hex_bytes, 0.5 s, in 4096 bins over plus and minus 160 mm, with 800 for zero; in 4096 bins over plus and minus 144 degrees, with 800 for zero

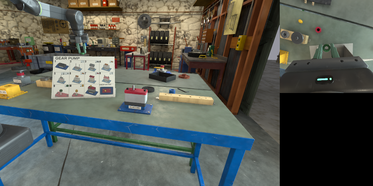R -410 87 1038, -5 94 34, 99 0 15, 27. Base. Camera 367, 1 36 93, 100 -2 0

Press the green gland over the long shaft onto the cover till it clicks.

488CAC5E97CA7FF897DAA800800800
